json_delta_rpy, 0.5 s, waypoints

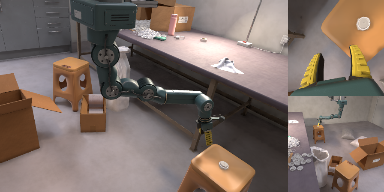R 455 -308 531, 24 -17 -96, -56 -83 0, 71. Base. Camera -421 -666 1243, 62 61 -50, 74 -66 11

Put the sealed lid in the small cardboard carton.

{"arm": {"position": {"x": -0.8, "y": 1.1, "z": -0.5}, "rotation": {"roll": 0.1, "pitch": 0.0, "yaw": 0.0}}, "base": {"forward": -0.1, "left": -88.4, "turn_left": 0.0}}
